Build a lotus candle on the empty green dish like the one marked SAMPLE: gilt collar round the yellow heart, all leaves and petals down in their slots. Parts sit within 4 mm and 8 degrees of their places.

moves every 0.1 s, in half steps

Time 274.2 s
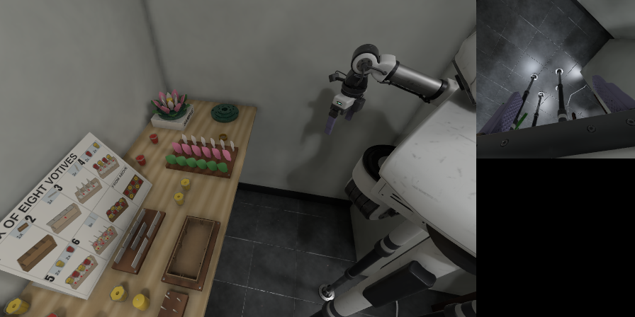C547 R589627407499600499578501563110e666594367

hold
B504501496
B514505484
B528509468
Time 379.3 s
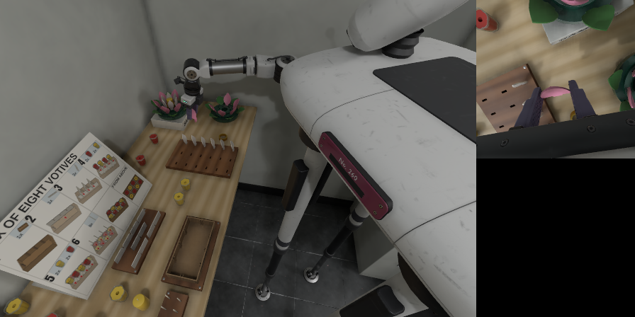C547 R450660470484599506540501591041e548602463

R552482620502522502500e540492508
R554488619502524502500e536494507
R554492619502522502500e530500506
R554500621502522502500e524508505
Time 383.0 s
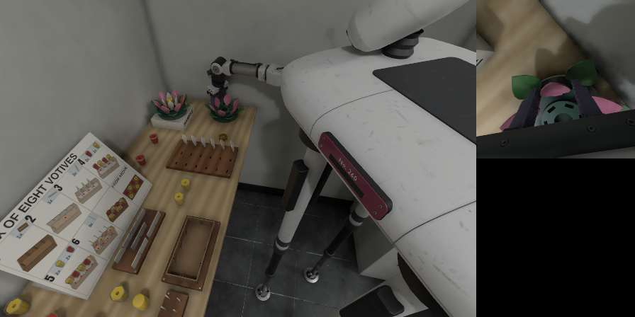C547 R471681521485598513566500575051e557616466

R505470497
R506444480
R505426454500496498500
R500428422500490498500e536450498
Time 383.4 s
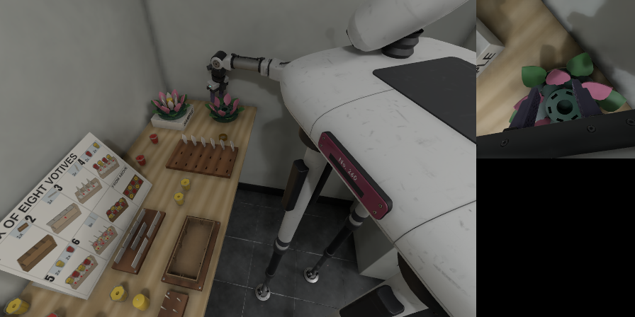C547 R472670517485598513566500575051e560609466

R493454389498488498500e535458499
R485478368498486498500e530470498
R481494361498484498500e516476497
R479500359497484496500e505484497
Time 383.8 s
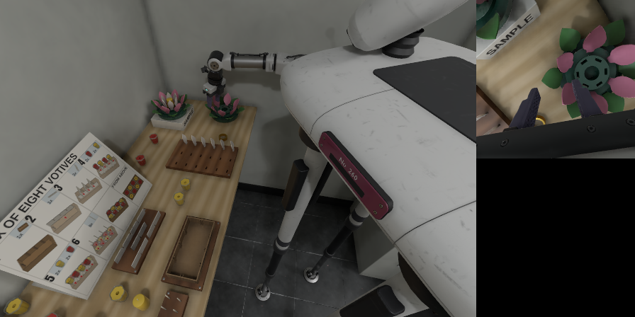C547 R470664495485598511559500581051e567602465

R479502359497482496500e491490498
R476500358497480496500e479486496
R476502358497480496500e472488496
R474502358495478497500e460490494
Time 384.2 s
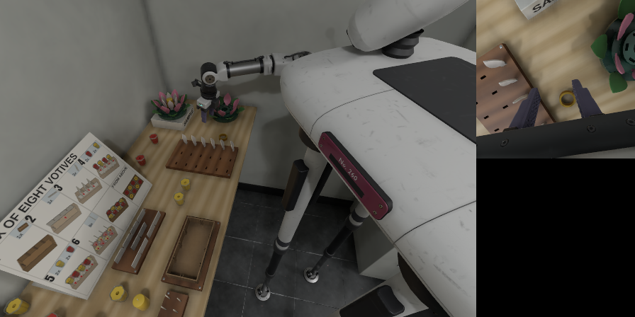C547 R466663466486599509548499588051e563599465

R475502360495478497500e454492493
R475502360497478496500e443492490
R477502360499476496500e436492487
R475500360497476496500e427496483
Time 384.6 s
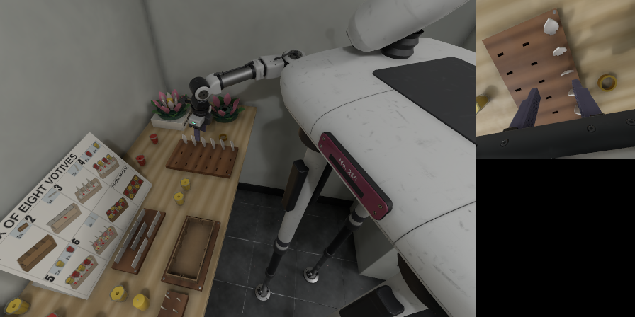C547 R461664433488599505531499595051e552597462

R475500360497476496500e419494476
R475502360497476496500e412498470
R475500360499474496500e408496462
R475500360499474496500e405498455
